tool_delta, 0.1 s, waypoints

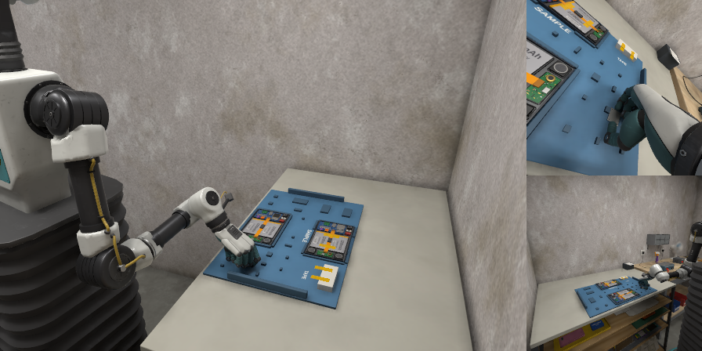R -61 679 878, 0 100 0, 90 0 -43, 13, tips 17 26 106, 17 66 107, 6 44 74, -10 40 66, -21 39 60. Base. Camera 682, 0 40 91, 100 0 0

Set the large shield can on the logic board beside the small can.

R500500492501500499487t500505499i501495499m500500495r500500495l501500497 B500500500
